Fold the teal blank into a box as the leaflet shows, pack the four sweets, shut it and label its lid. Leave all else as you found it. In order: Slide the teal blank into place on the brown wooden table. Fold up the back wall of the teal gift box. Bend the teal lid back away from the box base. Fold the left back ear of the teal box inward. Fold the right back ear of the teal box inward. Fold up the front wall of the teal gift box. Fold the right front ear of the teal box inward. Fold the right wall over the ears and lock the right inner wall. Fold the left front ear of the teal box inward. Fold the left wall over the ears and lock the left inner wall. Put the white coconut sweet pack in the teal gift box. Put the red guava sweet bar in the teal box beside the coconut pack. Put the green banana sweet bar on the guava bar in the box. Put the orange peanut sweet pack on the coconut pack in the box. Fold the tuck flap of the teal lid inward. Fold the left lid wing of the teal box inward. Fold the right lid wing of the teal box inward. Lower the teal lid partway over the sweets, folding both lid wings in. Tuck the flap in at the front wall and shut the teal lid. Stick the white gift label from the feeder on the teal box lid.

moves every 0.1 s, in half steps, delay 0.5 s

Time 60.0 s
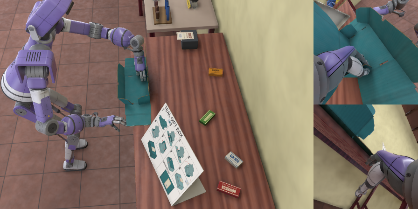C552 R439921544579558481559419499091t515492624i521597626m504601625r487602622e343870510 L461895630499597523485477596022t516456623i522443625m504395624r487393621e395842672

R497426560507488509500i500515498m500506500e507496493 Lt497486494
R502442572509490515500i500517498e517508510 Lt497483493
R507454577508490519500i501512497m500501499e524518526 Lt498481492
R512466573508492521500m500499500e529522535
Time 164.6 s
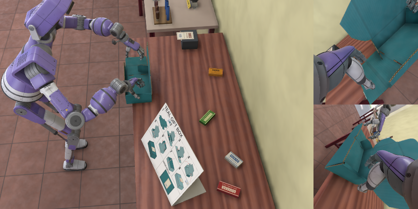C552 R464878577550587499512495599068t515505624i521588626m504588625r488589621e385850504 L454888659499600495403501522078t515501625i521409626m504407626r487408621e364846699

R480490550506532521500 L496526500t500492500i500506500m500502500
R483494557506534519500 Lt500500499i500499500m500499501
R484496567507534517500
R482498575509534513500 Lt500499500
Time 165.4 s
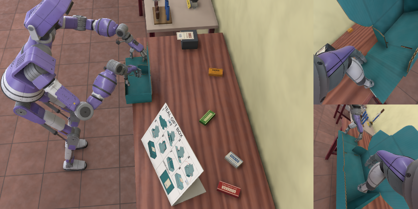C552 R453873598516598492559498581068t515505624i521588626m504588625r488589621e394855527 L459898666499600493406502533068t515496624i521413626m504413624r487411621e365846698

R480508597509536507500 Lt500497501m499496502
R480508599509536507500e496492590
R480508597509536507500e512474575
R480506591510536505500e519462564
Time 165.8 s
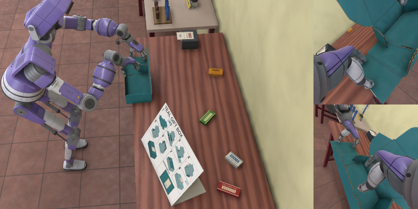C552 R448874618507600496578497562068t515505624i521588626m504588625r488589621e396857544 L458898666499600494405501533068t515496624i521412626m504413624r487411621e365846698

R489504555506522503500e513474539 Lm499495501
Lt500497500
hold
R504500500
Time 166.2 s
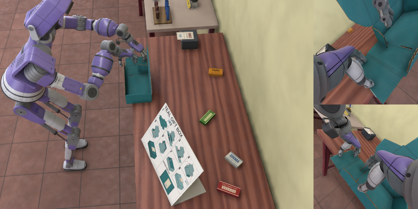C552 R443875638501600501592499538068t515505624i521588626m504588625r488589621e396855562 L458898666500600494406502533068t515495624i521412626m504413625r487411621e365847698

R504510502 Lm500495502
R502546504e505500484 Lm500494502
R502584504e512496473
R508586501500502502500e514492477 Lt501496501
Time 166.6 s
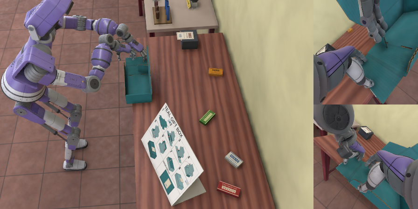C552 R441876645500600504596499529068t515505624i521588626m504588625r488589621e397851567 L458898666499600494406502533068t515495624i521412626m504413625r487411621e365847698

R516564497502504502500e513488487
R534534497502508500500e520476496
R553520492500514500500e528464502 Lm499493501
R556508483502518500500e528464498
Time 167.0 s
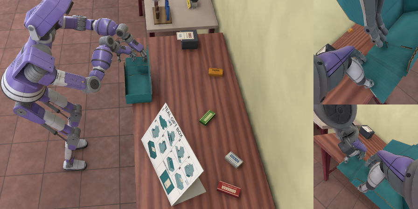C552 R441884646500600504596499529068t515505624i521588626m504588625r488589621e399851565 L458898666500600494406502533068t515495624i521412626m504413625r487411621e365847698

R553506466504520500500e523472484
R541506447506520501500e516492459 Lt500497500m499493501
R528506432510518501500
R519506421516518501500t498501501r500500501
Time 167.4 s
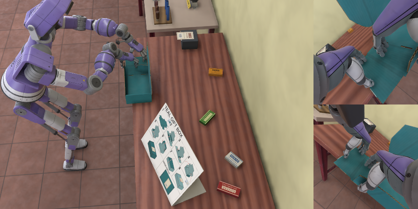C552 R447893645500600504597499524068t515505624i521588626m504588625r488589621e403846564 L458898667500600494406502533068t515495625i521412626m504412625r487411621e365846698

R513504419518518502500
R511504417520516502500t497501500r499501501 Lt500497500m499493501
R508508426522512502500e481516414
R506524452520508504500t499501500i500499500m500499500
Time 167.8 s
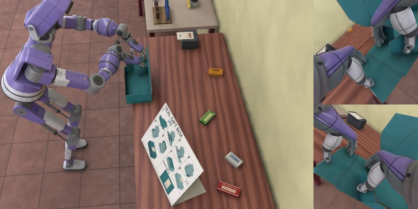C552 R455894636501600509600498509068t517505624i521588626m504588625r488589621e406844557 L458898667500600493406502533067t515494625i521412626m504412625r487411621e365847698

R504536482516504503500t500506500i500495500m500498500r500500499 L494522499500500502500
R502530498t501506500 L484500495504492496500m499492501
Rt501503500i500498500m500499500 L471478489511482489500
R498518502t500499500i500501500m500501500r500501501 L459470482515474483500t501500500m500497500
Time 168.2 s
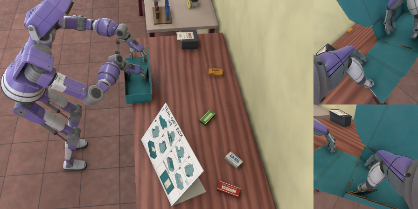C552 R457894621502598521600498499067t515507625i521588626m504588625r487589622e404848543 L458898667500600494406502533068t515495624i521412626m504412625r487411621e365847698

Rt500497500i500503500 L448478479516472481500t500502500m501505500
Rt500497500 L440490475516472481500t500503500m501507499
R498516502501498506500t500497500 L438496477518472479500
Ri500502500 L440504477516474477500
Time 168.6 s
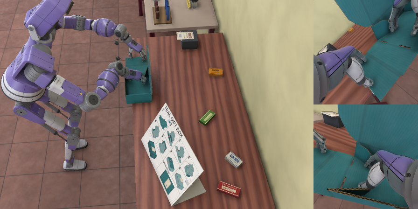C552 R458898617503596529600499495058t515512625i521584626m504586625r488587620e401850535 L456898666502600496404503529068t515492624i521412626m503406626r487411621e363847699

Rt500498500 L436510476516474473500
L438518477515478471500
Rt500498500 L440526479513480469500e423538459
L442532479511484467500
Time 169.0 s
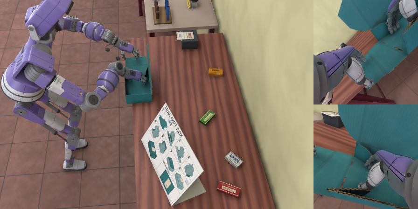C552 R458898617503596529600498495062t515509625i521586626m504586625r488587620e401851535 L443893662517598512402516508068t515494625i521412626m504411625r487411621e349852700

L443536481511486465500
L449540484511486465500
L453548486509488463500e438520447
L471556491505492464500e465514461
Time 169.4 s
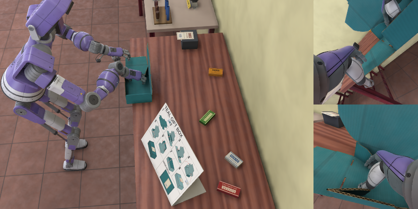C552 R458898617503596529600498496064t515508625i521587626m504586625r488587620e401850535 L430896657534591525407537494068t515494625i521412626m504411625r487411621e333861692

Rm500502501 L486564501501498464500e490512471
L507574513497504464500e520514482
L522580520495508465500
Rm500502500 L521556516494508477500
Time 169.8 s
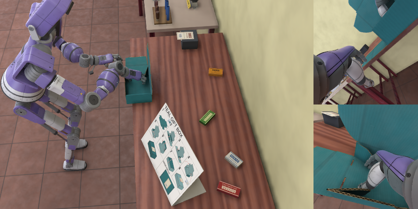C552 R458898617503596529600498496065t515507625i521587626m504586625r488587620e401851535 L420903654553577536421560488068t515494625i521412625m504411625r487411621e317866681

hold
hold
hold
Rt500501500
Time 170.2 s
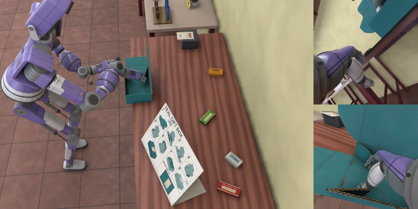C552 R458898617503596529600498496065t515507625i521587626m504586625r488587621e401850535 L420918656572560534439579489068t515494625i521412626m504411625r487411621e320869676

Ri500499500
Rt500502500 L502502502
Rt500501500
Ri500501500
